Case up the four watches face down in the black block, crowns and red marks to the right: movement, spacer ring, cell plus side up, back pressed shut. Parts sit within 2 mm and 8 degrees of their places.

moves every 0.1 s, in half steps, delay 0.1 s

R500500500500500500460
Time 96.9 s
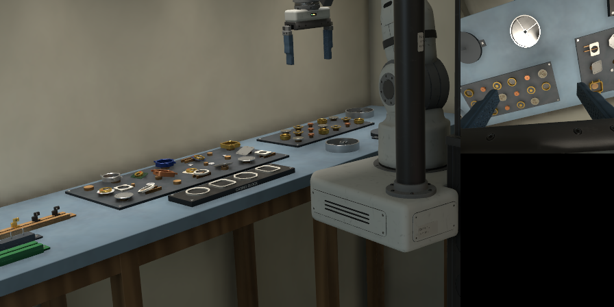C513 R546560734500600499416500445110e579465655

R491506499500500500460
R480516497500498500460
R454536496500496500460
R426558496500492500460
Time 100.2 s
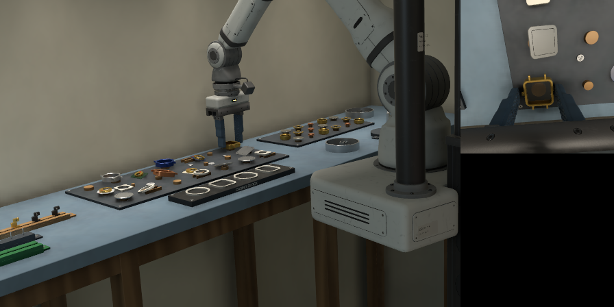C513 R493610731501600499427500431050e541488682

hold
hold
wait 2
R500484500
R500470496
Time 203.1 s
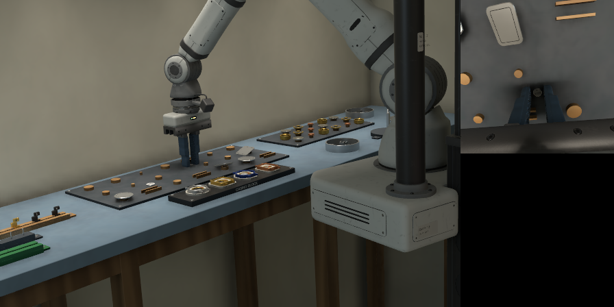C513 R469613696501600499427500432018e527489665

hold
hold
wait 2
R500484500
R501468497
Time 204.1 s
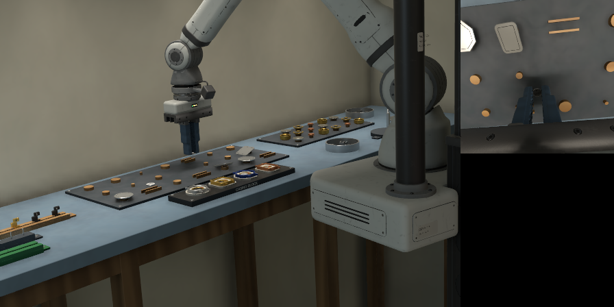C513 R471604691501600500427500432012e532484661

R544492383
R545498381
R544504383
R542506386
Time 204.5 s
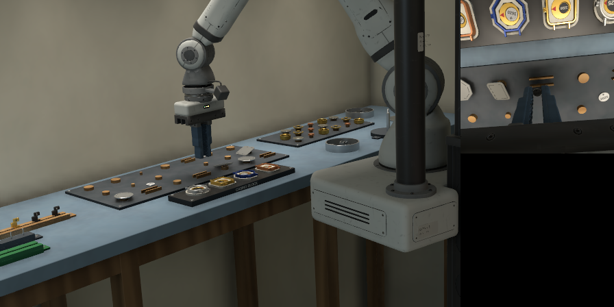C513 R479602668501600500427501432012e539476650

R540510395
R534514408
R525516435
R515514460
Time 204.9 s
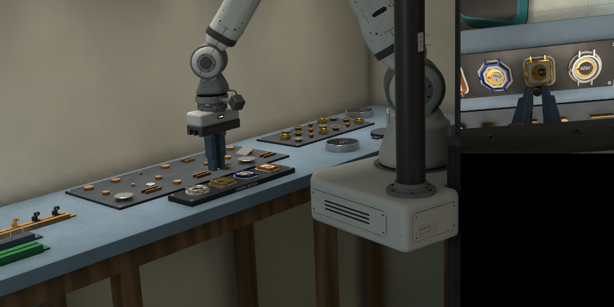C513 R487605647501600500427501432012e543472640

R508512482
R502508493
hold
hold
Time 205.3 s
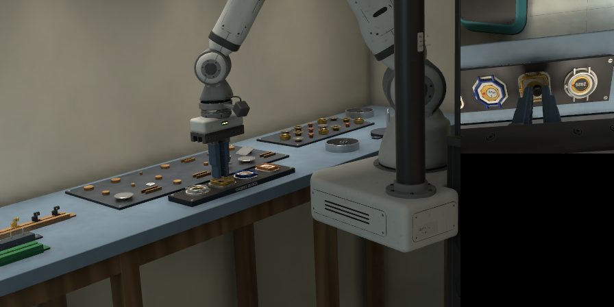C513 R488607644501600500427501432012e543473638

hold
R500504500
R500508500
R500510500
R500508500
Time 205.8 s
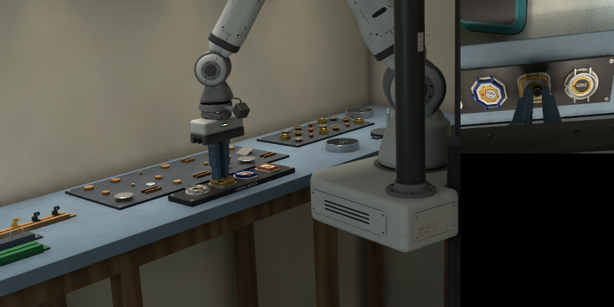C513 R488608644501600500427501432012e542473638

hold
R500502500
hold
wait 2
R500500500500500500505
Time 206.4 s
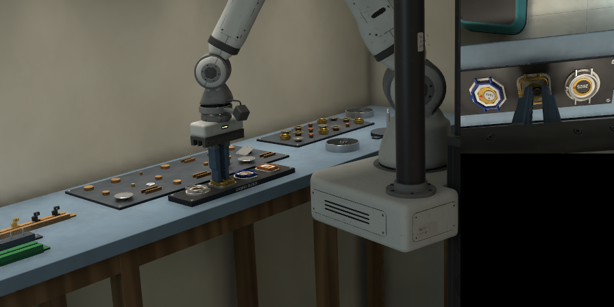C513 R488609644501600500427501432012e541473638

hold
hold
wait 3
R500488500
R498476501
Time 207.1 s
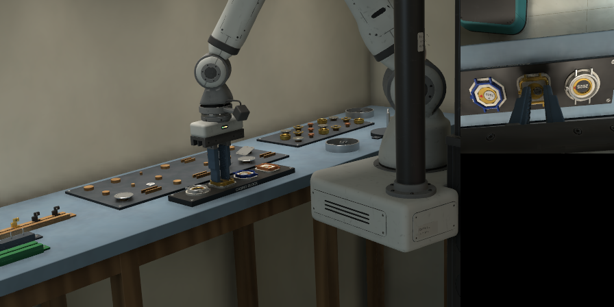C513 R488609644501600500427501432017e541473638

R485470506
R466474513500500500509
R430484524
R402492535
